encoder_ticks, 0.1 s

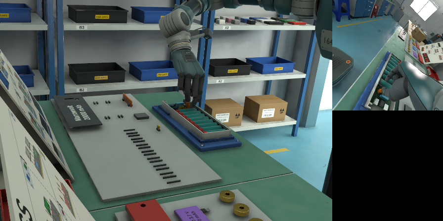R joints 84 66 -98 109 115 -55 -60, 439 -163 58, -1 0 -100, 0 100 0, 8, tips 15 30 124, 15 63 126, 6 43 74, -10 41 66, -21 39 59. Torso joints 664. Base. Camera 987 770 419, -42 -84 -35, -90 43 7
3002,2799,928,3288,3361,1425,1369,8,15,30,124,15,63,126,6,43,74,-10,41,66,-21,39,59,664,0,0,2048

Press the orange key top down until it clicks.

2986,2794,925,3279,3357,1437,1357,8,14,31,124,15,63,126,6,43,74,-10,41,66,-21,39,60,664,0,0,2048
